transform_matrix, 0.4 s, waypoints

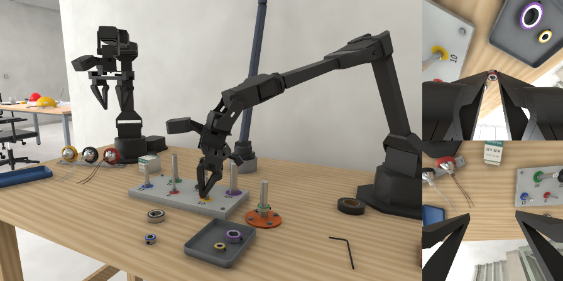R 308 -288 241, 1 -2 -100, 0 100 -2, 66. L 422 80 87, 13 -28 -95, 91 41 0, 15. Camera 929 377 326, -86 -47 -22, -48 88 -1
right matrix: -1.000 0.003 0.006 0.308 0.002 1.000 -0.015 -0.288 -0.006 -0.015 -1.000 0.241; gripper: 0.066
left matrix: -0.394 0.910 0.127 0.422 0.865 0.414 -0.283 0.080 -0.310 -0.002 -0.951 0.087; gripper: 0.015

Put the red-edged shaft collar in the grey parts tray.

right matrix: -1.000 0.002 0.004 0.308 0.002 1.000 -0.016 -0.288 -0.004 -0.016 -1.000 0.241
left matrix: -0.407 0.904 0.128 0.450 0.860 0.427 -0.280 0.125 -0.308 -0.004 -0.951 0.057; gripper: 0.010
